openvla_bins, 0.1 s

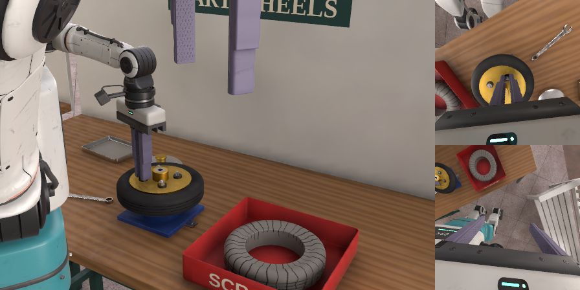R -8 -86 531, -1 92 39, 44 35 -82, 128. L -171 64 1140, -2 92 39, -66 -31 69, 12. Base. Camera 620, 1 -92 -39

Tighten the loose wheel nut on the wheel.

128 128 128 128 128 128 255 128 128 128 128 128 128 54 128 128 128
